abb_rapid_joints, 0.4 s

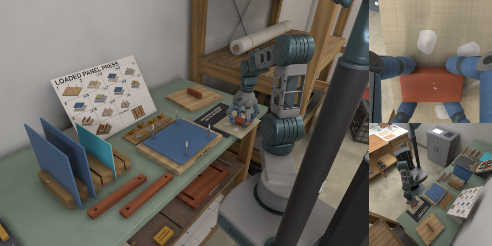R joints 49 -23 2 126 0 51 7, 433 -253 26, 0 0 -100, 84 -54 0, 62, tips 0 -40 156, 41 0 157, 0 40 157, -41 0 157. Torso joints 545. Base. Camera -191 619 666, 65 -54 -54, -63 -78 2
MoveAbsJ [48.9,-22.8,2.3,126.1,-0.1,51.5,7.0], vmax, fine, tool0;
g_MoveTo 61.7;
Set_thumb [0.0,-40.3,156.4];
Set_index [40.6,0.0,156.7];
Set_middle [0.0,40.4,156.8];
Set_ring [-40.5,0.0,157.0];
Set_torso [544.8];
Set_base [0.0,0.0,0.0];

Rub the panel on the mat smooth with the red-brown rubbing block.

MoveAbsJ [51.6,-19.6,10.0,117.3,0.0,52.7,1.1], vmax, fine, tool0;
g_MoveTo 46.9;
Set_thumb [0.0,-17.7,148.1];
Set_index [6.0,0.0,141.8];
Set_middle [0.0,5.6,141.2];
Set_ring [-4.7,0.0,140.8];
